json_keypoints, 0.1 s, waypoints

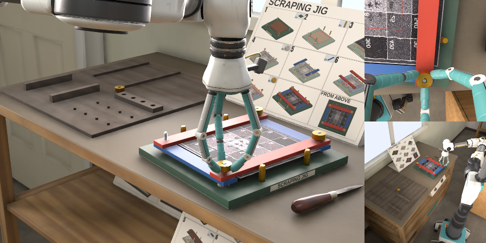R 317 -552 62, 0 0 -100, -75 -66 0, 21, tips 0 -18 199, 15 8 199, -14 8 199. Base. Camera -529 -984 508, 80 49 -36, 52 -85 0
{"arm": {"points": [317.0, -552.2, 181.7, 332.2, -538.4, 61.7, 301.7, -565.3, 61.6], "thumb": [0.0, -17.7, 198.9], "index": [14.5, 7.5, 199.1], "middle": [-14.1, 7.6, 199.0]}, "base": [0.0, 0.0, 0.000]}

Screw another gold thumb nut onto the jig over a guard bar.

{"arm": {"points": [317.3, -552.2, 183.8, 326.7, -542.5, 63.8, 307.4, -561.0, 63.8], "thumb": [0.0, -17.8, 198.0], "index": [14.5, 7.6, 200.0], "middle": [-14.1, 7.6, 200.0]}, "base": [0.0, -0.2, 0.000]}
